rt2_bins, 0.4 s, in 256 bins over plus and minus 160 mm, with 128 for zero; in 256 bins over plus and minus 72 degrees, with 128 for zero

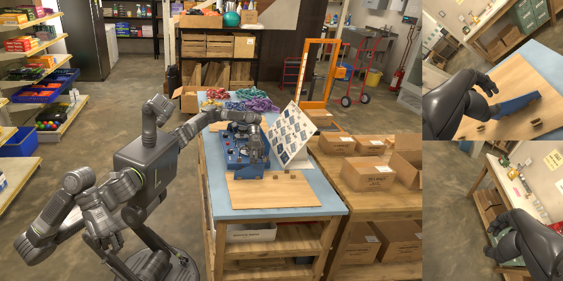R 202 -463 243, 0 0 -100, 94 -34 0, 26, tips 15 26 125, 24 67 125, 6 68 125, -10 40 66, -21 39 60. L 407 351 132, 5 -9 -99, -48 87 -11, 20, tips 15 -29 124, 24 -64 125, 6 -65 125, -10 -40 66, -21 -39 60. Base. Camera 705 -914 962, -34 80 -49, 91 41 3

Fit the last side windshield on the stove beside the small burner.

0 128 128 128 128 128 128 186 128 128 128 128 128 128 128 128 128 128 128 128 128 128 128 128 128 115 128 128 128 203 128 128 128 128 128 128 128 128 128 128 128 128 128 128 128 128 128 128
